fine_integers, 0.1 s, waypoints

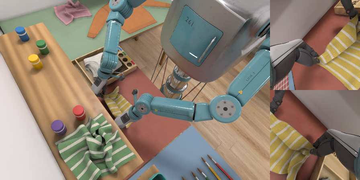R 505 -140 69, -16 4 -99, 99 7 -15, 0, tips 13 36 125, 21 49 125, 3 48 125. L 504 58 68, -16 -3 -99, -98 13 15, 0, tips 14 -40 124, 22 -50 125, 5 -50 124. Base. Camera 701 261 866, -39 -35 -85, -79 61 11
50531,-14035,6853,-20418,-21929,1127,0,1333,3603,12489,2054,4867,12508,260,4804,12492,50431,5764,6802,19750,-22570,-1241,0,1366,-3975,12408,2165,-5013,12543,486,-4961,12440,0,0,0

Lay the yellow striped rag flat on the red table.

48856,-14223,6322,-20619,-22159,616,0,1882,6706,11127,1903,2964,11594,505,3979,12112,48679,5551,6281,19946,-22827,-727,75,1880,-6809,11078,1884,-3082,11578,530,-4114,12039,18,81,-1
